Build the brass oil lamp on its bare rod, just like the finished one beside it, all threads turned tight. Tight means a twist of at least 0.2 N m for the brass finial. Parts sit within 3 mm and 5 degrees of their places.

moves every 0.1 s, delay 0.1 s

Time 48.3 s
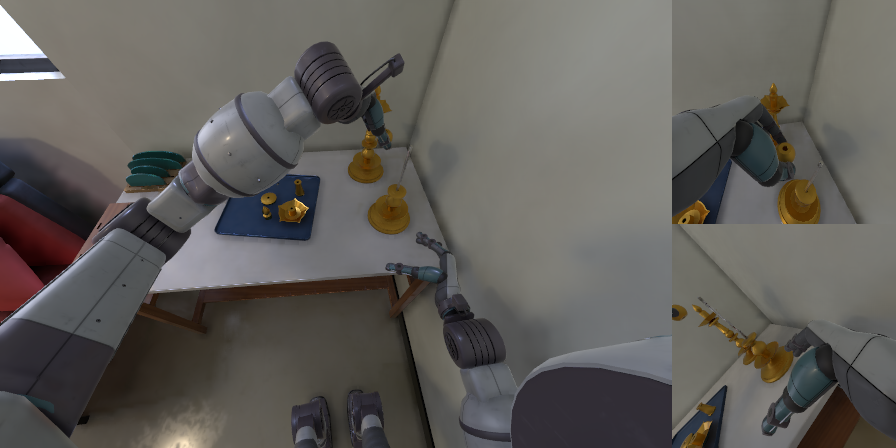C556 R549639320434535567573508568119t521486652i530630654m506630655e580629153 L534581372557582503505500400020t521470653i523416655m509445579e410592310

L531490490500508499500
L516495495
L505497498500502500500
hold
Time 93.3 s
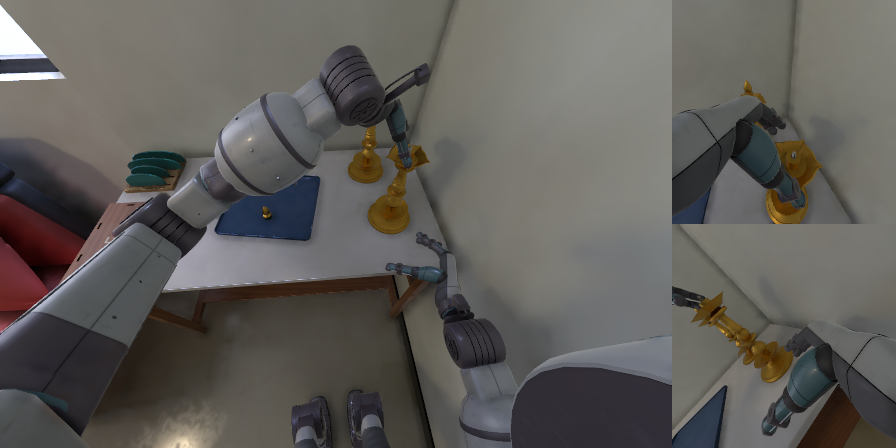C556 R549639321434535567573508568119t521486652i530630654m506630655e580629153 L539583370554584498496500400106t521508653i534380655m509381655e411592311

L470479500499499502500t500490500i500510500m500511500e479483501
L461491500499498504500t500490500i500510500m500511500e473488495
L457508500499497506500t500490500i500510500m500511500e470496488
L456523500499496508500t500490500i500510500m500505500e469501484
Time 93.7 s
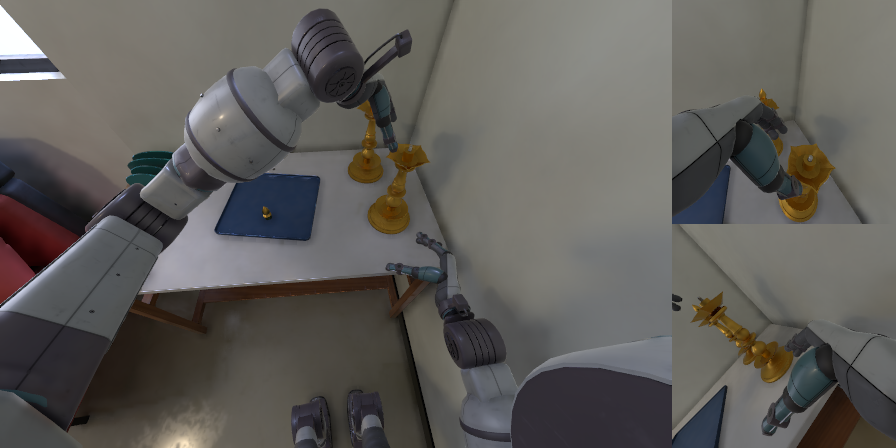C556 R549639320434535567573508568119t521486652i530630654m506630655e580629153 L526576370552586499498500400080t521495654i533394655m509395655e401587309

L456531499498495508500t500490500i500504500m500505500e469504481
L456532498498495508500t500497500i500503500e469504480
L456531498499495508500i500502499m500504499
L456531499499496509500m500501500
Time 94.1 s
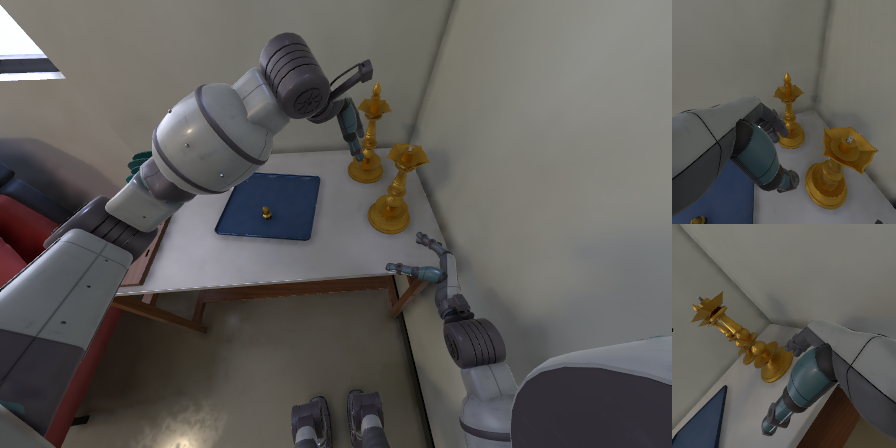C556 R549639320434535567573508568119t521486652i530630654m506630655e581629153 L507589370542591500505498400064t521485654i533401655m509401655e388589300

L456531499499496509500t500497500i500501500
L456532499499495508500i500502501m500501500
L457532499498495508500t500491499i500504500m500505499e474500478
L457532499498495508500t500498500i500499500m500500499e475498479
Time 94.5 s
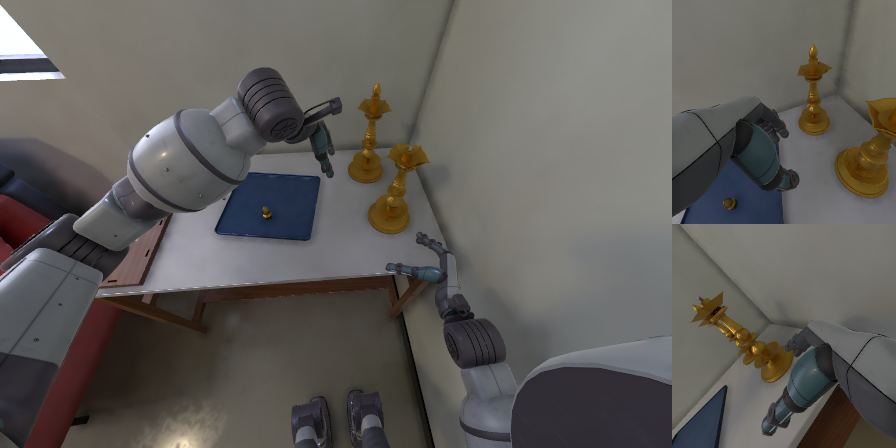C556 R549639320434535567573508568119t521486652i530630654m506630655e581629153 L491600369532595502511498401062t522484654i533402655m509402655e380591293

L456530499499496508500i500498500m500498500e476498479
L456532498499496508500e478501478
L456531499499495509500t500501500e480500478
L457531499499495508500e482499479
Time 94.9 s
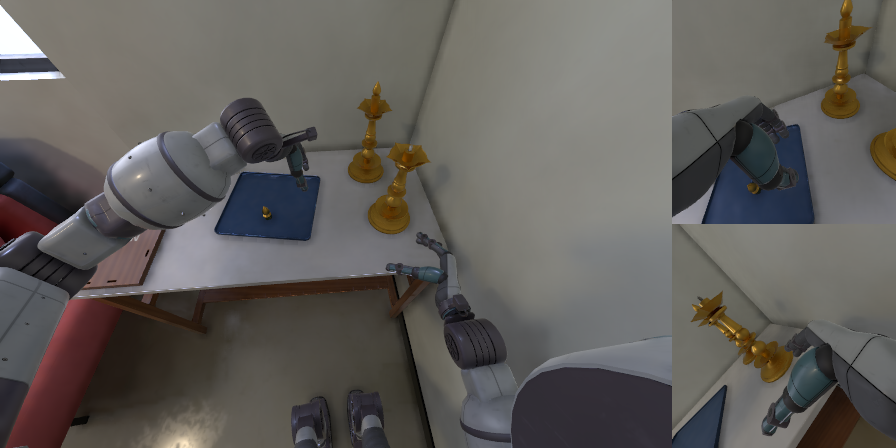C556 R549639320434535567573508568119t521486652i530630654m506630655e581629153 L472613369522598501517498402059t521482654i533402655m509402654e369590284

L457531500499495508500e482499479
L457533499499495508500e484500479
L457530499499495508500e485499480
L459529499499496508500e487499482
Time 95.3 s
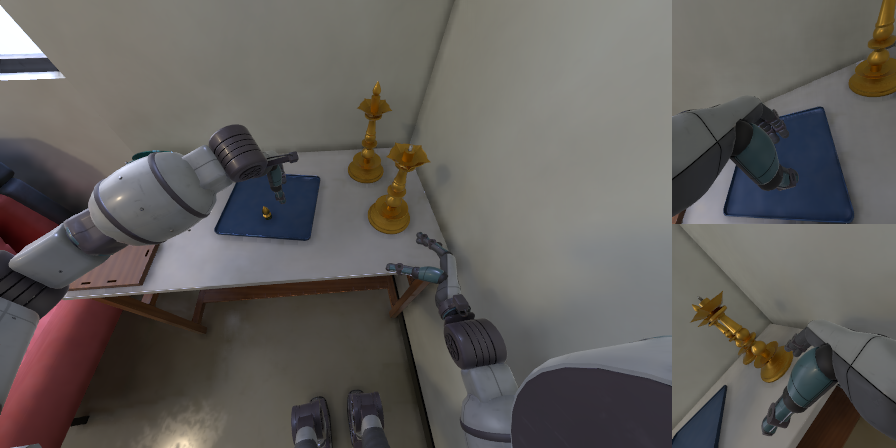C556 R549639320434535567573508568119t521486652i530630654m506630655e581629153 L452628369509600501525499403060t521482653i533402655m509402654e360590273

L466526498499497507500e490500486
L475518500500497505500e493499490
L487509500
L496503500
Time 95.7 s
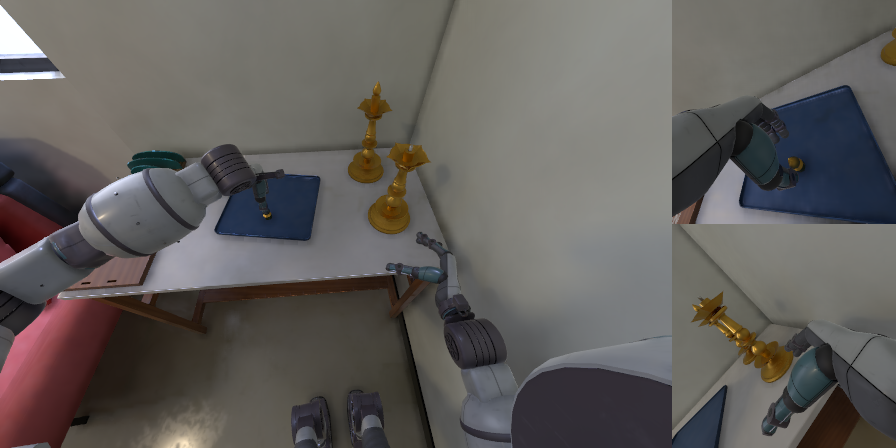C556 R549639320434535567573508568119t521486652i530630654m506630655e581629153 L439637368501600500530500404060t521482653i533402655m509402654e357590269

hold
hold
L501512499t500498500i500502500m500502500
L501523498t500495500i500505500m500505500
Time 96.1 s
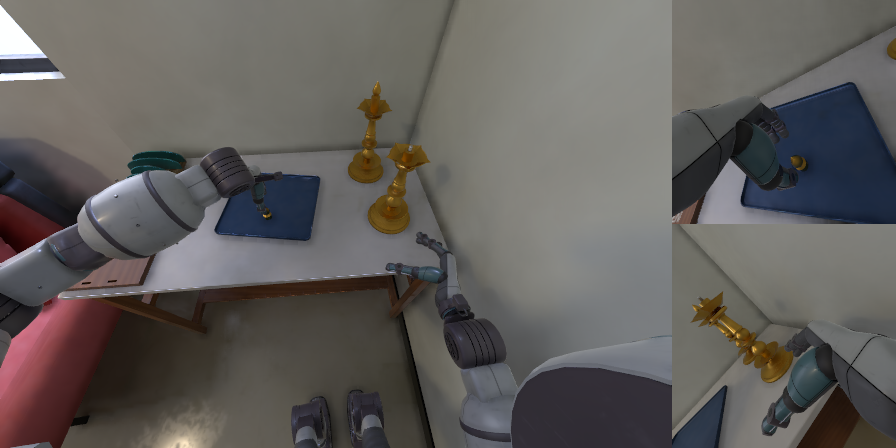C556 R549639320434535567573508568119t521486652i530630654m506630655e580629153 L438639368500600501530500405059t521482653i533402655m509402654e357590268

L501529498t500495500i500505500
L501524500500500500500t500495500i500506500m500505500
L501522499t500496500i500506500m500505500
L500519500t500496500i500506500m500505500
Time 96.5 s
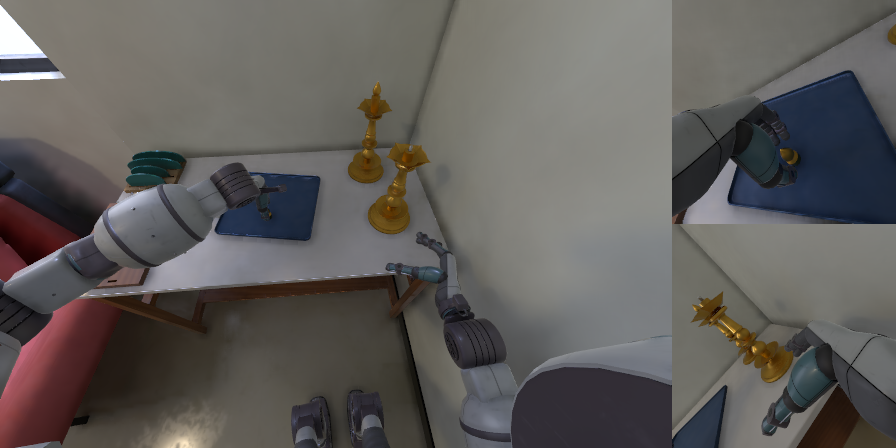C556 R549639320434535567573508568119t521486652i530630654m506630655e580629153 L438649368500600500530500405048t522477654i533409655m509408654e358594266

L500512500t500496500i500506500m500505500
Lt500495500i500506500m500505500
Lt500495500i500506500m500505500
Lt500495500i500506500m500505500
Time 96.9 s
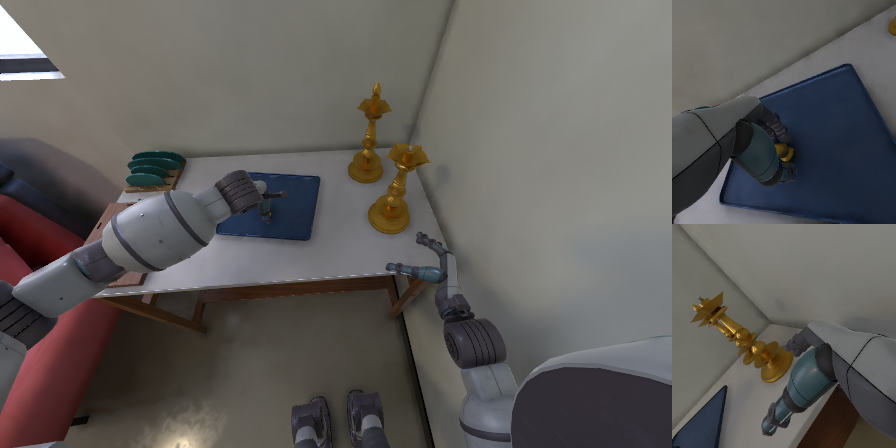C556 R549639320434535567573508568119t521486652i530630654m506630655e580629153 L438653368500600500530500405036t522472654i533416655m509414654e359596265

Lt500495500i500506500m500505500
Lt500495499i500506499m500505500
Lt500495499i500506499m500505500
Lt500495500i500503500m500505500
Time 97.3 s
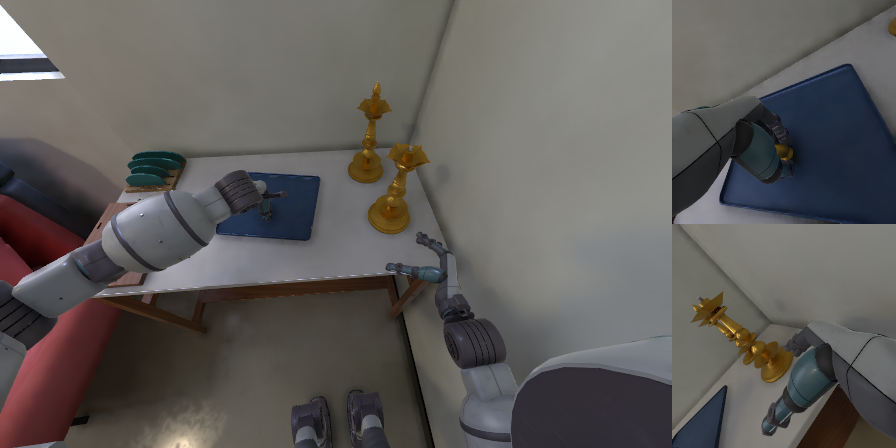C556 R549639320434535567573508568119t521486652i530630654m506630655e580629153 L438653368500600500530500405023t522466653i533423655m509420654e359596265

Li500499500m500505500
Lt499500500m500505500
Lt500498499i500502499m500501499
Lt500491498i500506499m500503498
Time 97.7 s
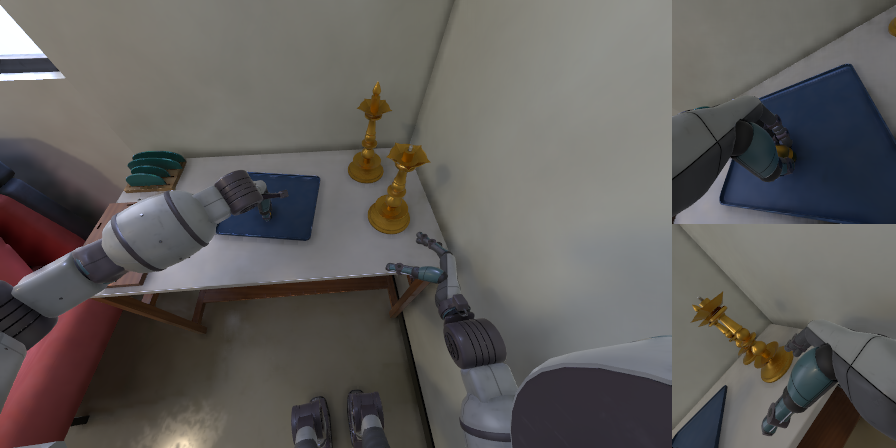C556 R549639320434535567573508568119t521486652i530630654m506630655e580629153 L438653368500600500530500405019t522464653i534424654m509425655e359596265

Lt501487497i499507499m500504498
hold
Li499505498m499506498
hold
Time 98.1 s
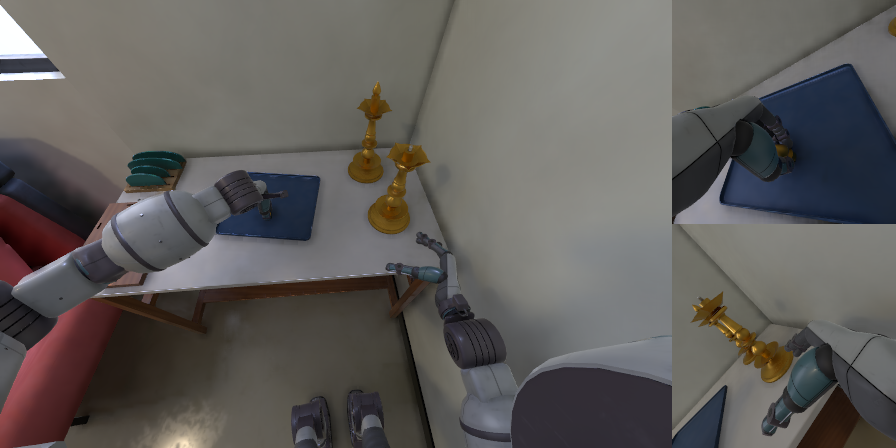C556 R549639320434535567573508568119t521486652i530630654m506630655e580629153 L438653368500600500530500405015t522461653i533427654m509424654e359596265

hold
L500494500i499505499e498494503
L500486500
L500477500t501489497
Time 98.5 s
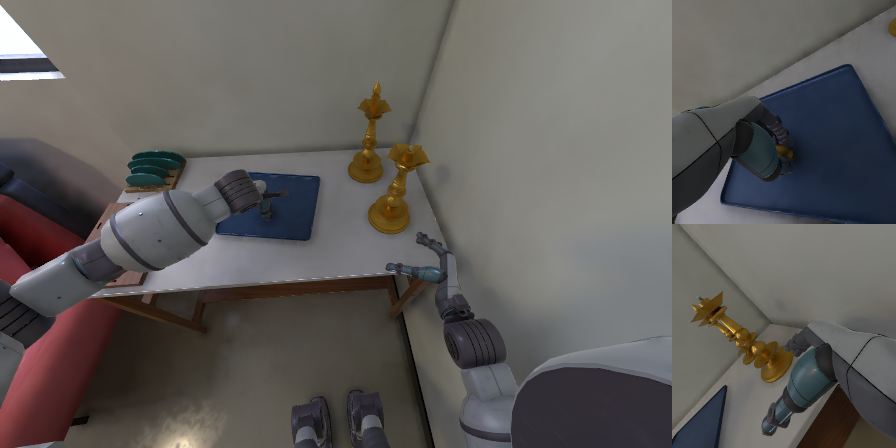C556 R549639320434535567573508568119t521486652i530630654m506630655e580629153 L438651368500600500530500405015t522461653i534427654m508425654e359596266

L503472500
L513466504500498500500t501488497i499506498m500506497
L526463507500496500500t501486497i499507498m500507497
L539464509499494501500t501485495i499508497m500508496e528499539
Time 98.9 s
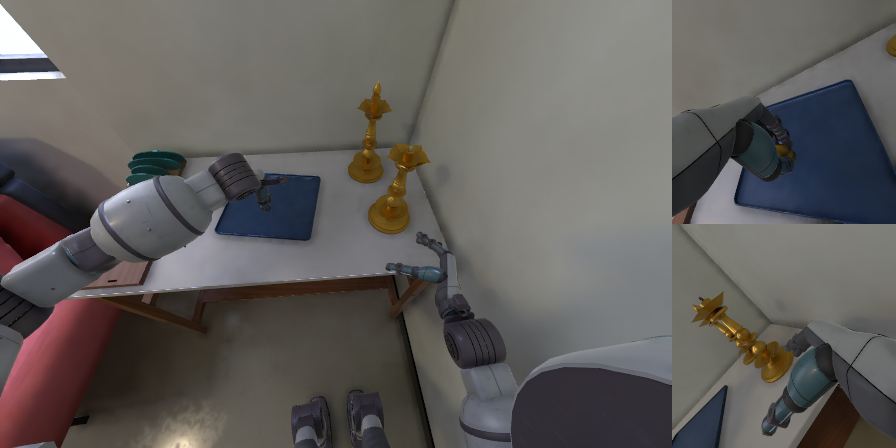C556 R549639321434535567573508568119t521486652i530630654m506630655e581629153 L442639369501600501532500405015t522461653i534427655m508425654e359593269

L545465511499493501500e535499544
L547466512500492501500e540500545
L547467511500492500500t502485496e543500544
L547466511500493500500e545497543
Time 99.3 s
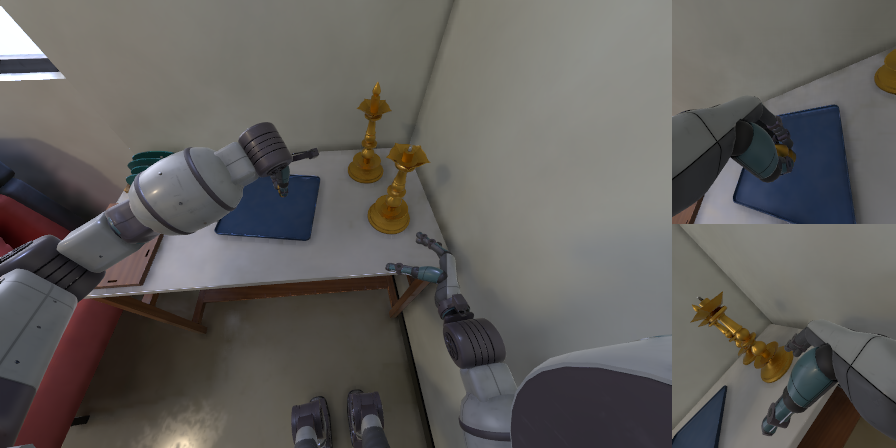C556 R549639320434535567573508568119t521486652i530630654m506630655e580629153 L462624373501600500543500410014t521461652i534428654m509424654e376593289

L547466512500493501500e547494542
L547466512500493501500e549491540
L547467511500492500500e549486538
L546467511500492500500e544471538
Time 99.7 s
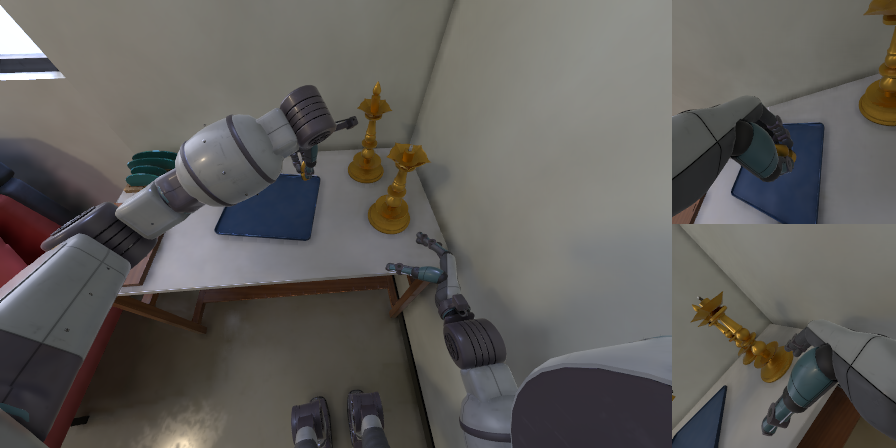C556 R549639320434535567573508568119t521486652i530630654m506630655e580629153 L481610378501600500552500415014t521461653i534428654m509424654e396589306

L546467511500493501500e538452540
L545466511500493501500e534436539
L546466511500492500500e535432535
L546466509500492500500e539433530
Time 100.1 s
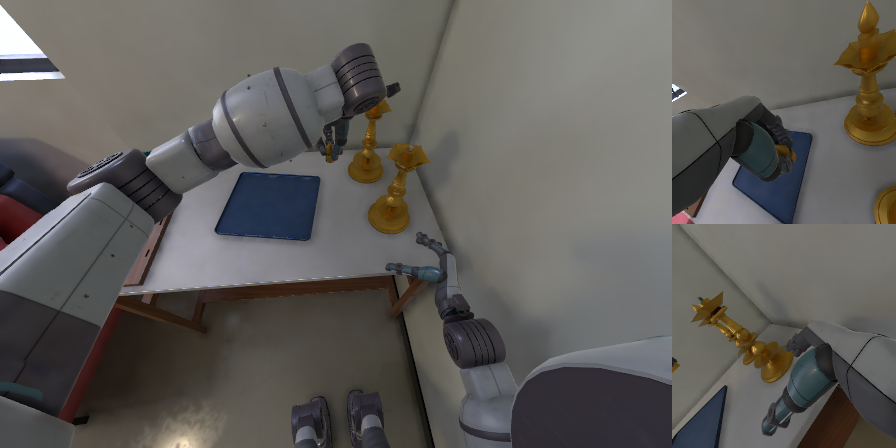C556 R549639321434535567573508568119t521486652i530630654m506630655e580629153 L500597382500600500561500421014t521461653i534428654m509424654e412566321

L547468505500493500500e542438524
L549468500500493500500e545440518
L550469494501492499500e547443513
L549472488501492500500e547446508
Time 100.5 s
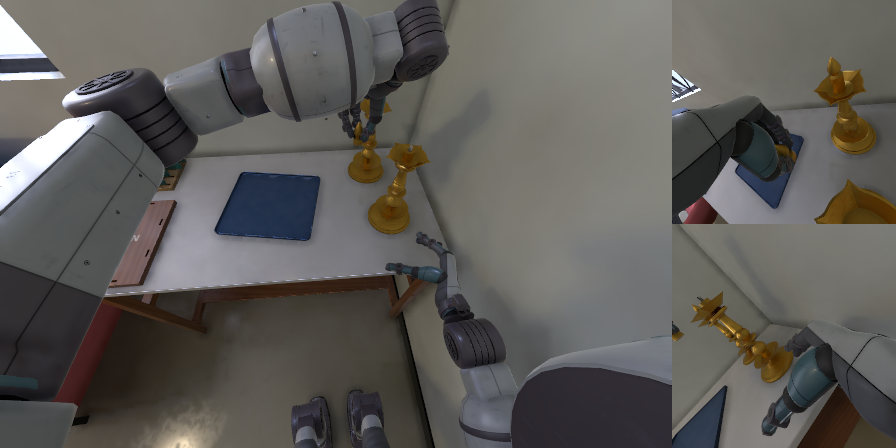C556 R549639321434535567573508568119t521486652i530630654m506630655e580629153 L517586383500600500569500427014t521461653i534428654m509424654e425547328

L548476483500492500500e548450504
L547478478500492500500e547453500
L544482474500493500500e544459497
L535486475500495500500e536469496
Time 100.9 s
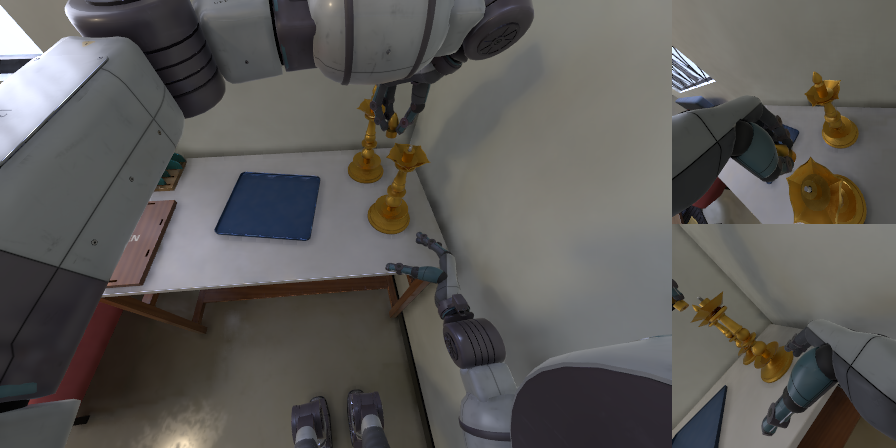C556 R549640321434535567573508568119t521486652i530630654m506630655e580629153 L537576376500600500577500436014t521461653i534428654m509424654e445526330

L526490480500496500500e527479496
L513495489e515490498
Le504495499
hold
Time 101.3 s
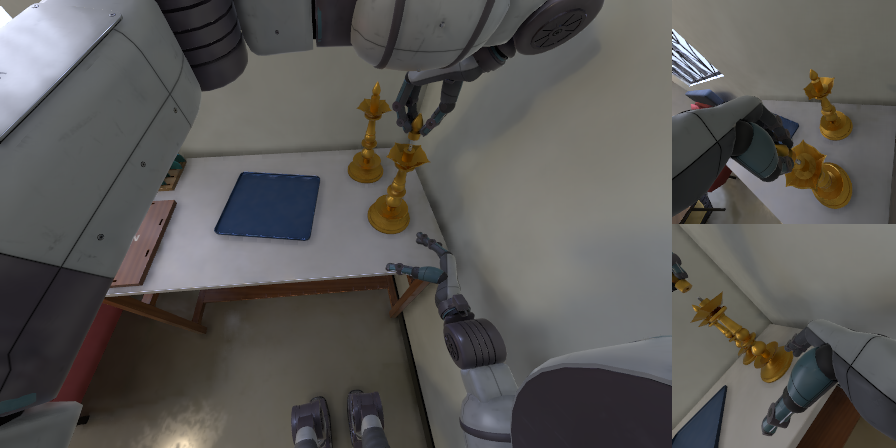C556 R549639320434535567573508568119t521486652i530630654m506630655e580629153 L546573368499600501580501440014t521461653i534428654m509424654e457516329

hold
L501503500e499497499
L502506501e501493498
L501508501500502500500e498491498
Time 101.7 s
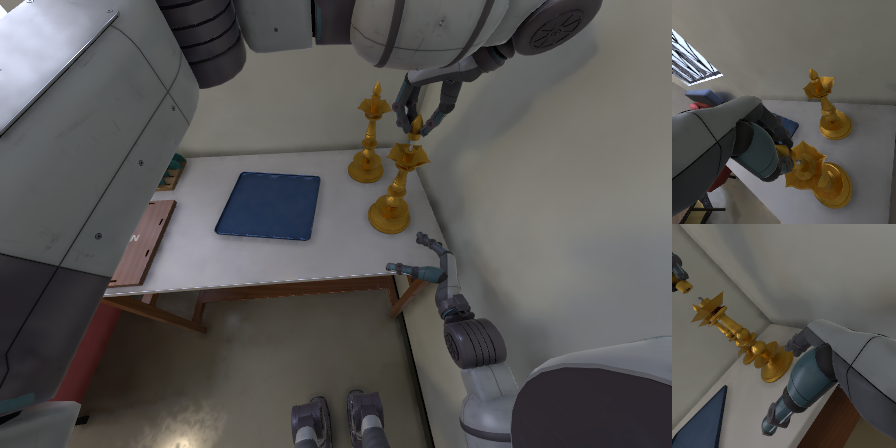C556 R549639321434535567573508568119t521486652i530630654m506630655e580629153 L546574369500600500579500439014t521461653i534428654m509424654e458515328

L500509501500505500500e496493499
L499509500500509499500e492496500
L499506500500513499500t503486496i498508497
L499504499500518500500
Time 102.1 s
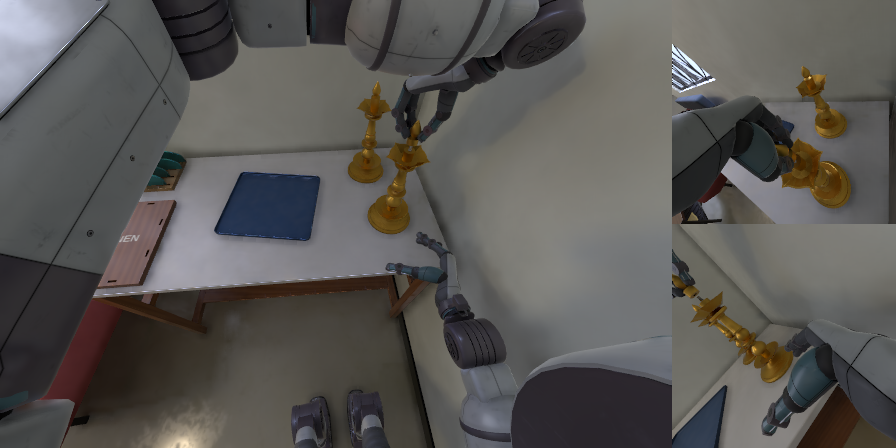C556 R549639321434535567573508568119t521486652i530630654m506630655e580629153 L546578369500600500574500432014t521461653i534428654m509424654e456513328

L500505499499522500500
L500503500500524500500
L500503500500525499500e474495499
L499503499500526499500
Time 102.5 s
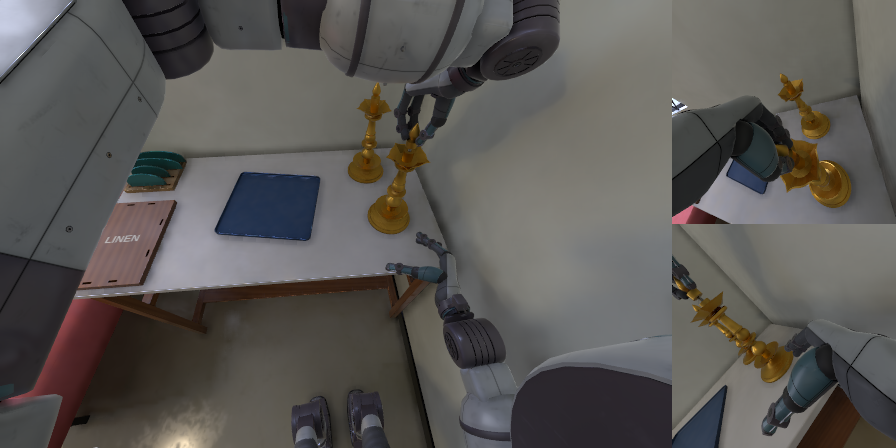C556 R549640321434535567573508568119t521486652i530630654m506630655e580629153 L547580369499600500549500413015t522461653i534427654m509425654e448513328

L499502499499527499500e470508500
L499501500500527499500
L499502500500527499500
L499502500500525499500
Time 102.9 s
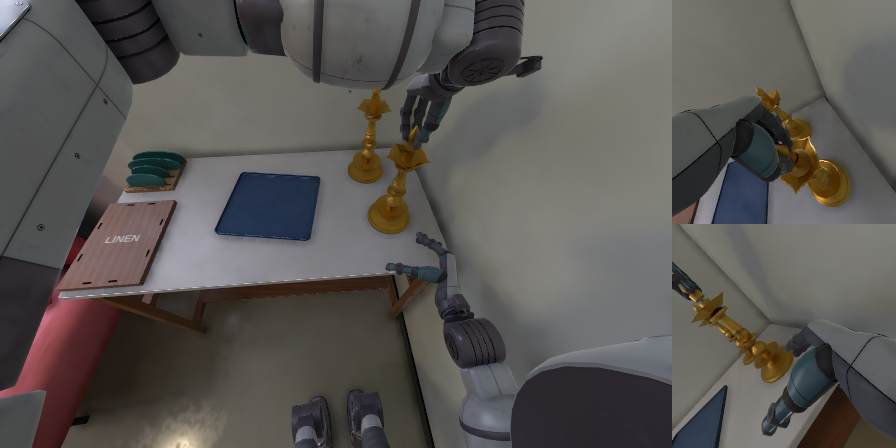C556 R549640321434535567573508568119t521486652i530630654m506630655e580629153 L546581369500600500513500401014t522461653i534427654m509425654e437515328

L500502500500522499500
L500501500500513500500
L500500500499505500500
hold
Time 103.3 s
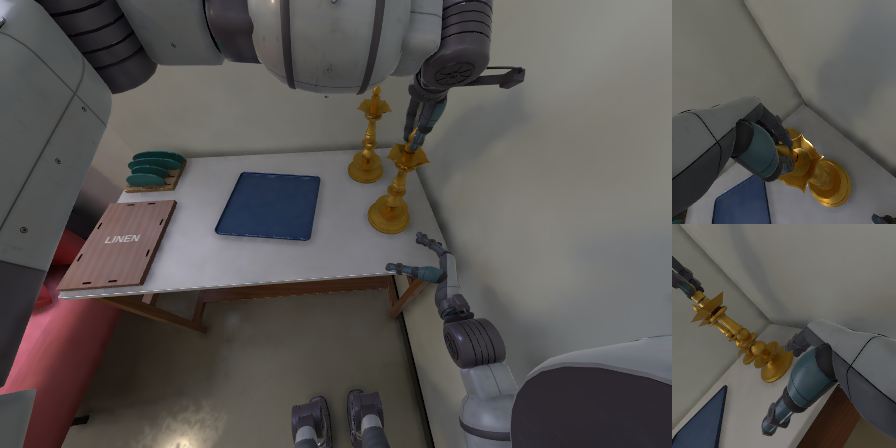C556 R549640321434535567573508568119t521486652i530630654m506630655e581629153 L547581369499600501487501401015t523461653i534427654m509425654e429517328

hold
L499500500500500499500
L499501500500504499500t500486496m500507497
L499502499499518500500e484505498
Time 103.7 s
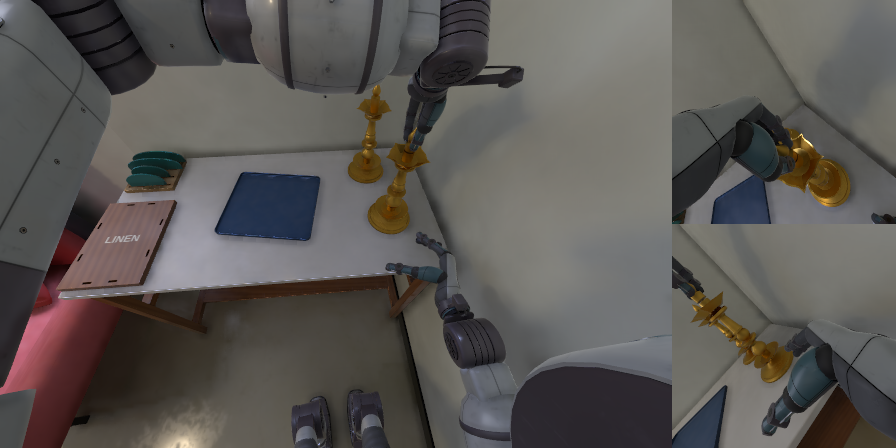C556 R549640321434535567573508568119t521486652i530630654m506630655e580629153 L546582369500600500487500401015t524461653i534427654m509425654e428517328

L499503498499533500500
L498503498499540499500e467503493
L497503498499541499500t500487497i498507498m500506498
L497503499499540500500e478509495
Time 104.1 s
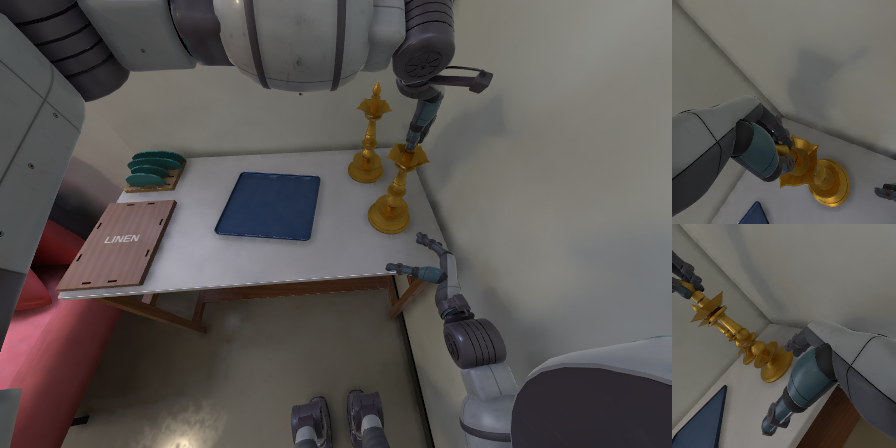C556 R549639320434535567573508568119t521486652i530630654m506630655e581629153 L546581368500600501445501416015t523461653i534427654m509424654e419519326

L498503499498539500500
L498503499498537499500
L499503500498537499500t499489497i499509497
L500503500498537500500
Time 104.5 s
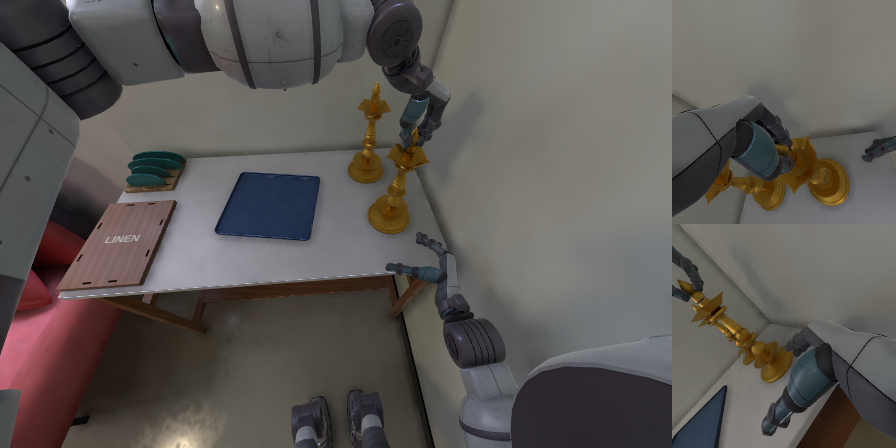C556 R549640321434535567573508568119t521486652i530630654m506630655e580629153 L546581368500600501410501456015t522460653i533426655m509424654e413524325

L501503499499538500500
L501503499499529500500
L501502499499515500500
hold
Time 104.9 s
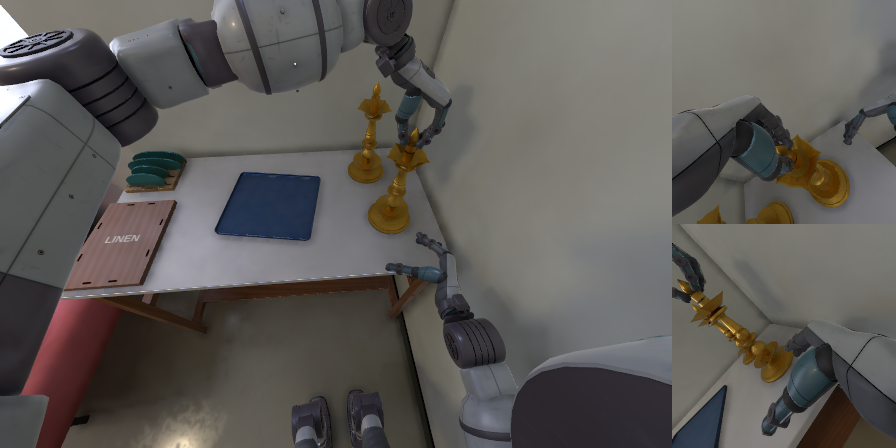C556 R549639320434535567573508568119t521486652i530630654m506630655e580629153 L546582368501600501400501500015t521461653i534428654m509424654e417537327

L500502499
Lt502488497i498506498
L500502500t501494499i499503499m500503499
L500502502499499501500t501500500i501500500m500500501
Lt500501500i500499500m500499500
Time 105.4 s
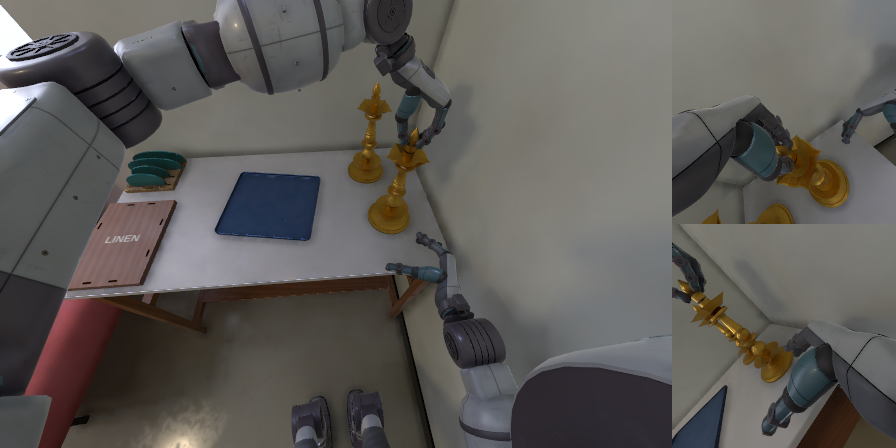C556 R549639321434535567573508568119t521486652i530630654m506630655e580629153 L546582368501600500400501501015t521461653i534428654m509424654e417537327

L500501502500499501500i500499500
L500501501500498500500t500501500m500498500
Lt500501500i500499500m500498500
L499501501500490500500t500505500i500494500m500495500
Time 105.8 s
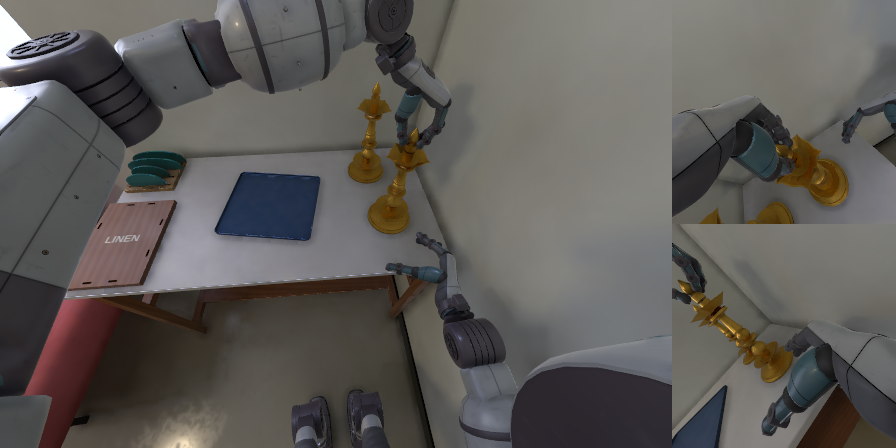C556 R549639321434535567573508568119t521486652i530630654m506630655e580629153 L546582369500600500400500499019t521463654i534426654m509423654e417537327

L498502500500476501500t500507500i500488500m500493500
L497502500501466500500t500505500i499488500
L498501498501464500500t500502500i499493500e489478496
L499501498501464500500i500499500e496498499
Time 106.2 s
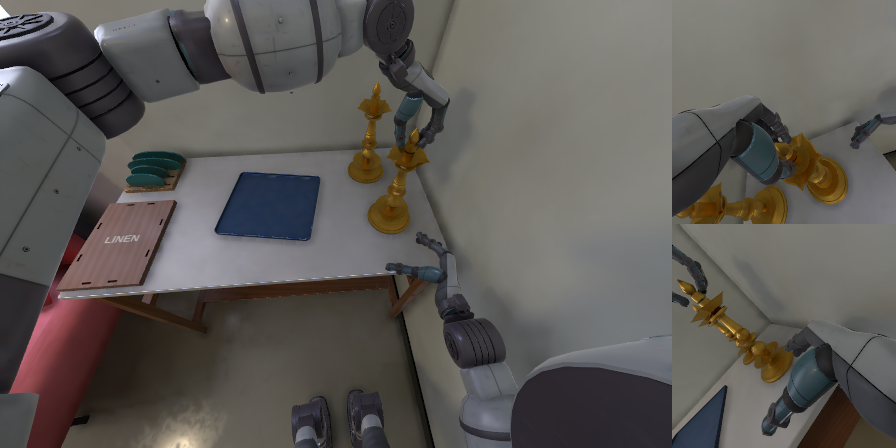C556 R549639321434535567573508568119t521486652i530630654m506630655e580629153 L545583369500600500404499471033t521469654i534415654m509416654e414531326

L500502498501463500500i500502500e502507501
L501502500501461500500
L501501500501459500500
L502502498501456501500
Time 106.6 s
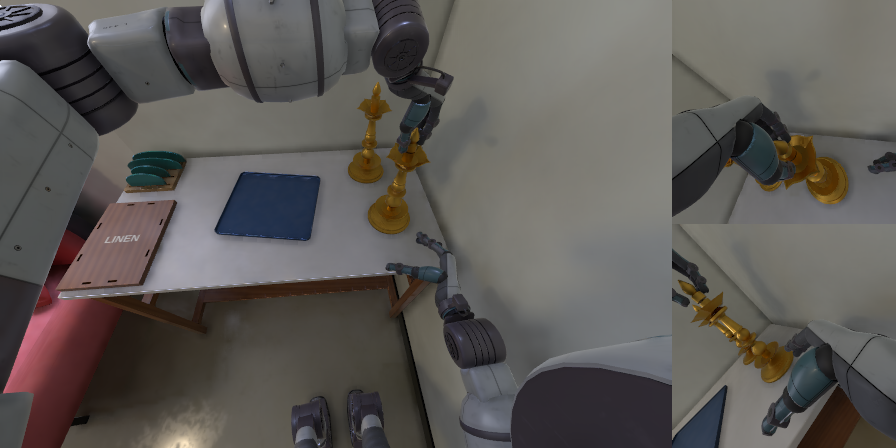C556 R549639321434535567573508568119t521486652i530630654m506630655e580629153 L545583368500600499437500422034t521469654i534415654m509415654e416529326

L503502497501451501500e538486508
L503502498501446501500
L503502500501444501500e557492508
L503502500501443502500e564489506
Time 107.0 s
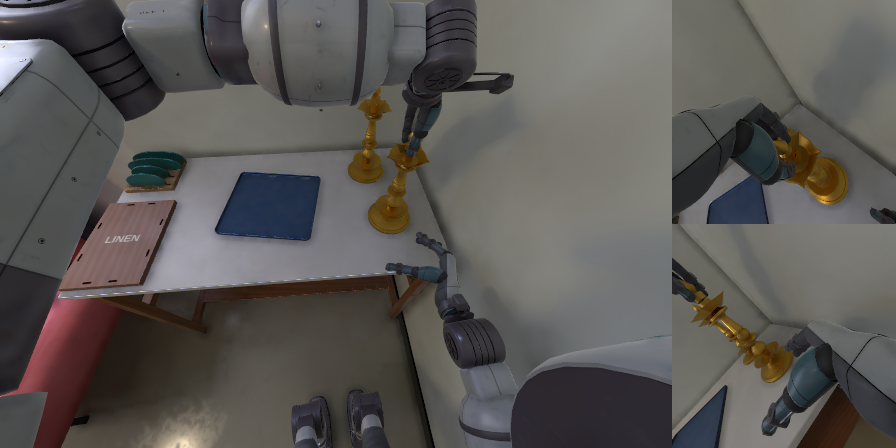C556 R549639321434535567573508568119t521486652i530630654m506630655e580629153 L546584368502600499503499400034t521469654i534415654m509415654e433526330

L502501500501443503500e564484502
L502501500500445503500e560488499
L501500501500450502500e552496498
L500500501500460502500e539496497
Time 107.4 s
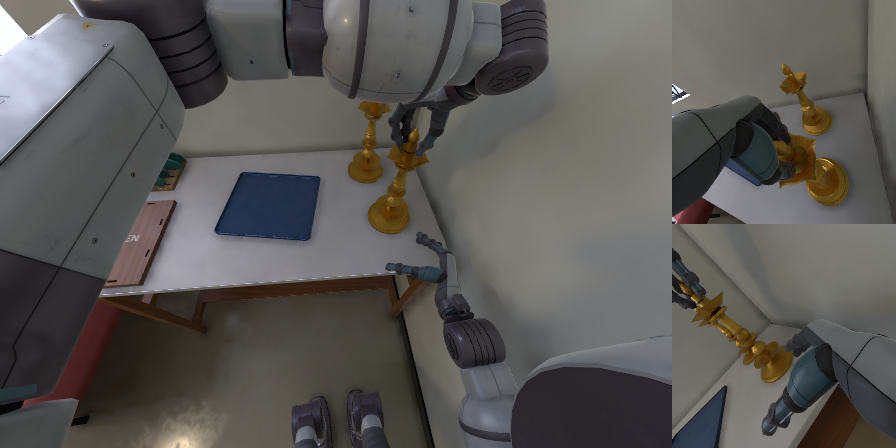C556 R549639321434535567573508568119t521486652i530630654m506630655e580629153 L546585368502600500567499425034t521469654i534415654m509415654e451522330

L499500501500478502500
L499498500
hold
hold
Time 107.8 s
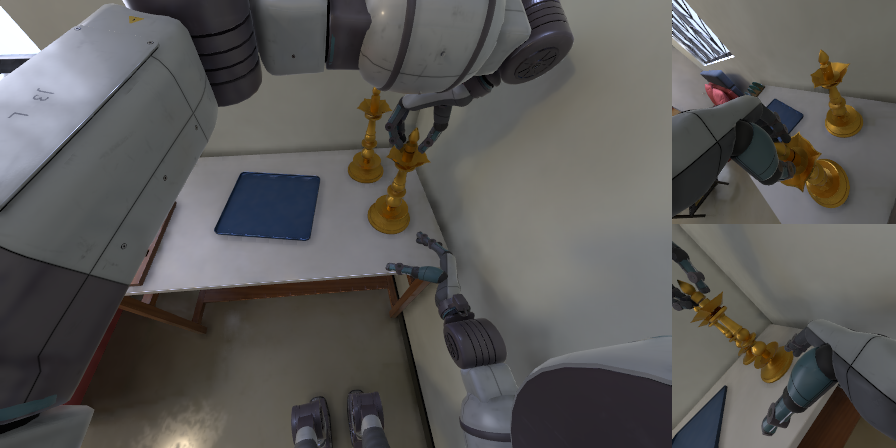C556 R549639320434535567573508568119t521486652i530630654m506630655e580629153 L546585368500600500589500454034t521469654i534415654m509415654e461521329

Lt500496500i500502500m500503500
L501501500500501500500t500494500i500504500m500505500
Lt500494500i500504500
L500500500500501500500t500495500i500504500m500505500
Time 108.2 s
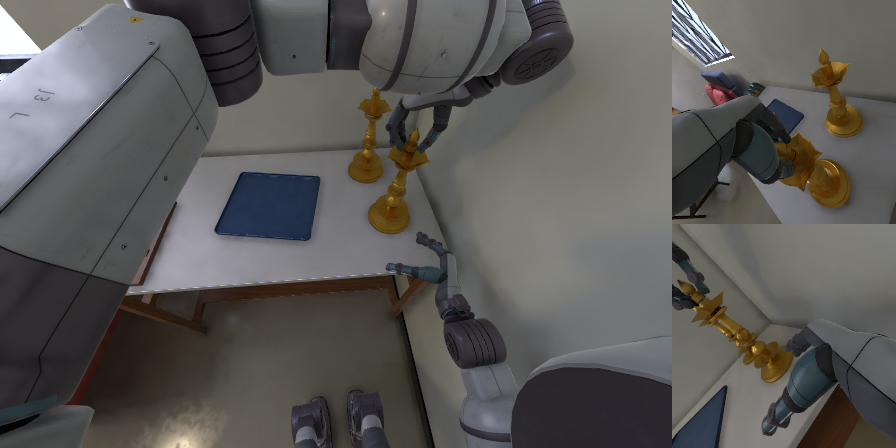C556 R549639320434535567573508568119t521486652i530630654m506630655e580629153 L546585368500600500589500454027t521465654i534418654m509419654e461521329

L499500500500502500500t500500499i500504500m500505500
L499500500500504500500i500504500m500505500
L500501500500518500500i500504500m500505500e486490500
L500500499499534500500i500504500m500505500
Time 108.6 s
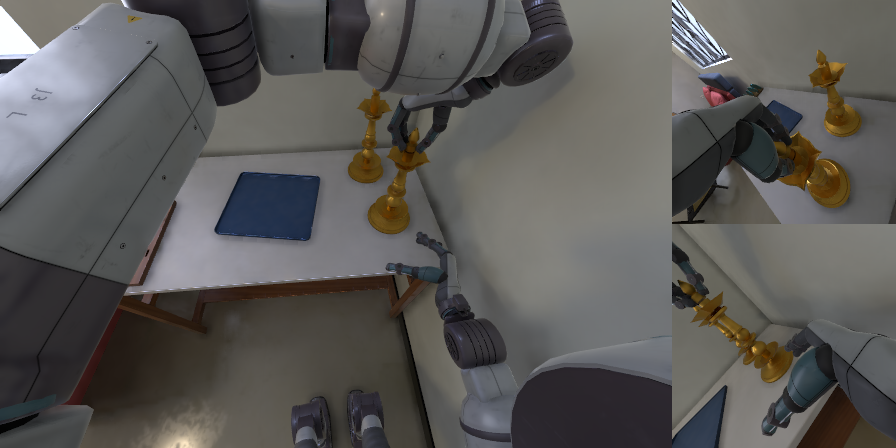C556 R549639320434535567573508568119t521486652i530630654m506630655e580629153 L546585368500600500587500451022t521465653i534422654m509424655e460521329

L499500498499547500500i500499500m500501500e458484499
L499500498499553499500t501493499i499503499m500503498
L499500498500556498500t501486497i499507498m500505497e440492496
L499502499499557498500t502482496i498510497m500508496
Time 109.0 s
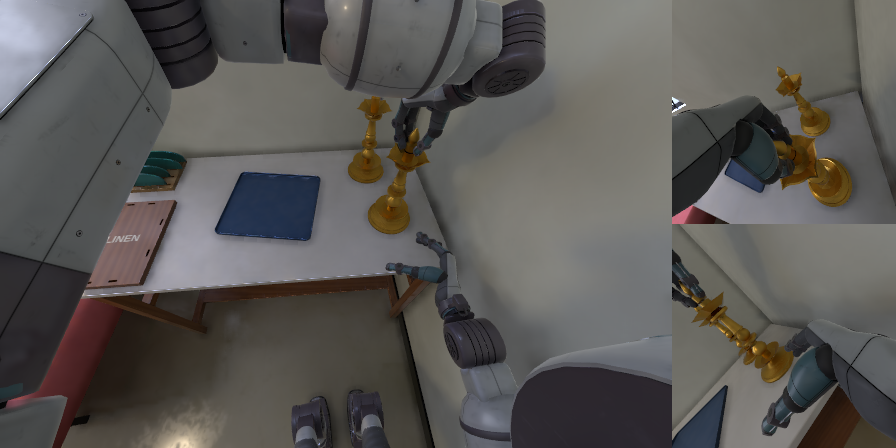C556 R549639321434535567573508568119t521486652i530630654m506630655e581629153 L546585368499600500535500407019t522463653i534421655m509426654e440515329

L499500500499555499500t501485496i499511497e443507494
L499501500499553499500t501485495i498512496m499509496e447512493
L499501500499549498500i498513496e457506492
L499501500499544498500t501485496e468505493
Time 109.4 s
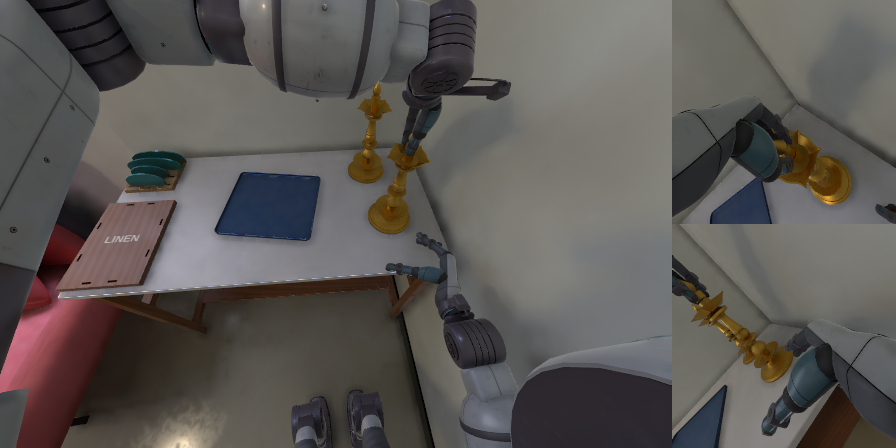C556 R549639320434535566573508568119t521486652i530630654m506630655e581629153 L546585368498600500469500405017t522461652i534421655m509427654e424516326

L499501500498540498500m500508497
L500501499498537499500
L500501500498536499500e491520500
L500501499498535499500
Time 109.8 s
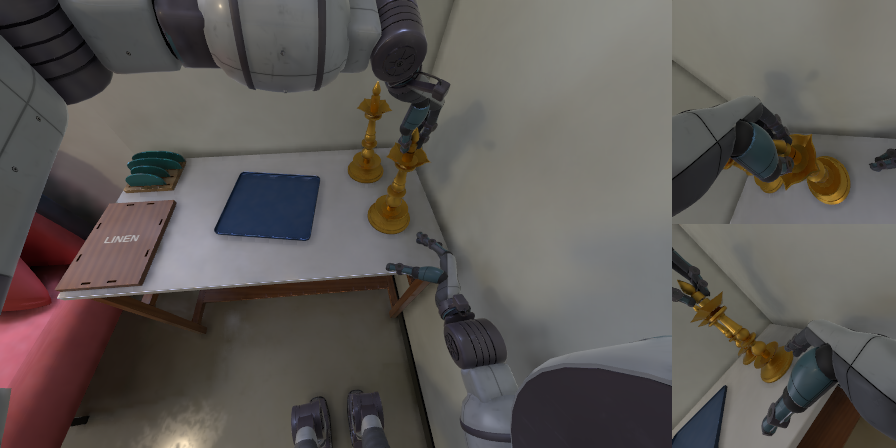C556 R549639320434535567573508568119t521486652i530630654m506630655e580629153 L545585369499600501421500438016t522461652i534421655m508427654e414520324

L501500499498535499500
L502500499498536499500e512553506
L502500498499532499500e516552506
L501500498499519500500
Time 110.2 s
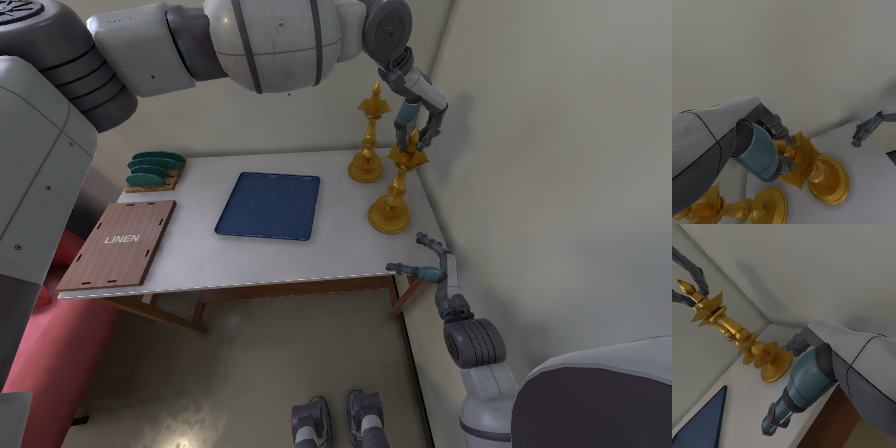C556 R549639320434535567573508568119t521486652i530630654m506630655e580629153 L546585369500600501401500484016t521461653i534422655m509427654e415533326

hold
hold
hold
Lt501490497i499507498m500504498
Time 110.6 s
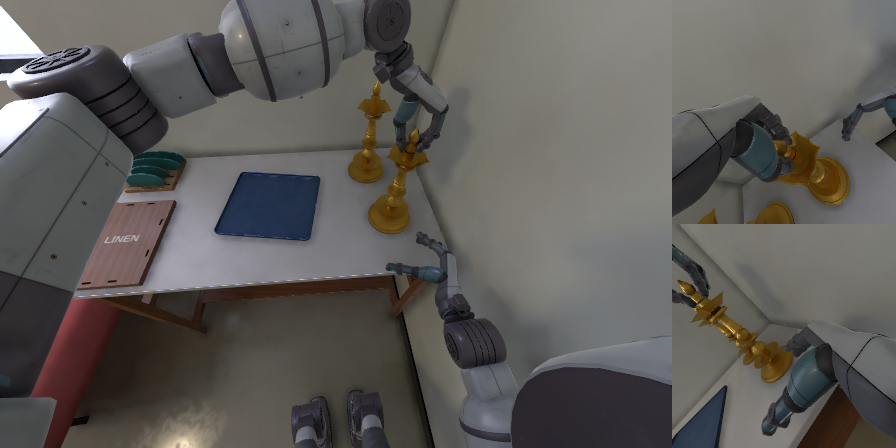C556 R549639320434535567573508568119t521486652i530630654m506630655e580629153 L546585369500600501400500501016t521462653i534422655m509428654e418540327

L500500498499499500500t500498500i500501500m500501500
Lt500501500i500499500m500499500
L500500498499496500500
L499501498499484500500t500501500i500499500m500499500
